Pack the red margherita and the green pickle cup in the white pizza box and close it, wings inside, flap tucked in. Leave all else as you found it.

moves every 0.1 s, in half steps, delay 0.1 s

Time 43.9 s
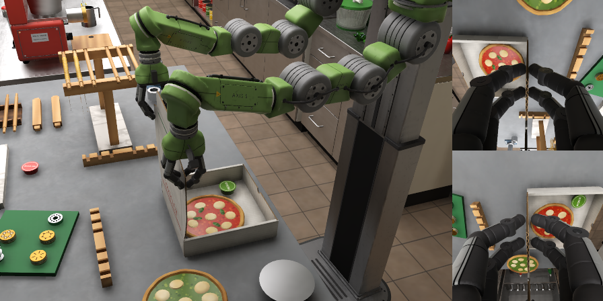C534 R459664549506598484594500533005t518491646i518512647m482511647r482489647e522622595 L486664472494599516406500467002t518508647i518490647m482491647r482507647e557615499

R508498504498518501500t500505500i500495500m500495500r500505500 L509498505500482500500t500482491i500527486m500527486r500477486
R514498504498534501500t500499500i500495500m500499500r500505500 L513496507500468500500r500478487
R518498503500546500500t500504498i500495498m500494497r500505498 L516496510500454500500
R520500502500554500500t500511494i500487493m500484492r500513493 L517496512501446502500i500524487
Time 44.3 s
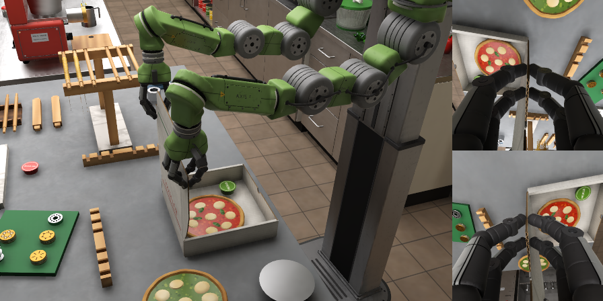C534 R460663549502598482599501514001t518491648i518507647m482510648r482493647e524623596 L487664472492599515413500450000t518507646i518494646m482493646r482506646e559617500

R520500499500556500500t500520490i500482489m500476487r500519488 L517496515501444502500t500482491r500479488
R520498497499556498500t500521489i500481489m500474485r500520488 L514498517500442500500
R519498495499558498500i500483490r500518489 L509498518502442499500
R519498492500558500500t500519490m500474486r500518490 L509498521502442499500
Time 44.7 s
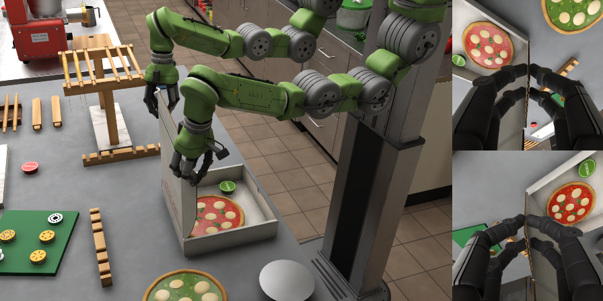C534 R464664549495598483596500473000t518492647i518505645m482509646r482496645e530626597 L490664474486599510441499419000t518507647i518494646m482493646r482506646e564622504

R517498489500558500500 L508498522501442502500
R517496489497558500500 L504498525501442502500e507518518
R517496486497558500500e506502495 L502498524502444499500e503510520
R515498483499556498500 L500498526502444499500
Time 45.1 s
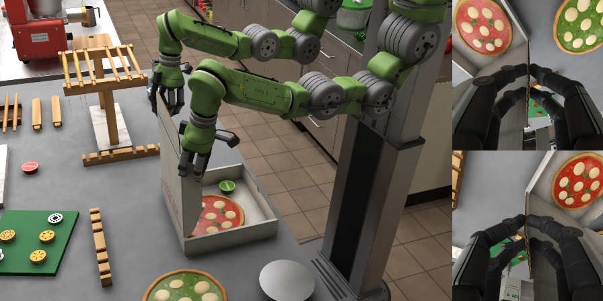C534 R467664547488598487575500434000t518492647i518505645m482508646r482495646e535626596 L491664478483599503481500402000t518507647i518494646m482494646r482507646e568625509

R513498482500556500500m500477488r500521489 L499498524501444502500
R513498482498556501500 L497498525501444502500t500481490i500523487m500523487r500478488
R515498480497556502500 L498498527501444502500
R522500485494548505500 L507500528498452507500
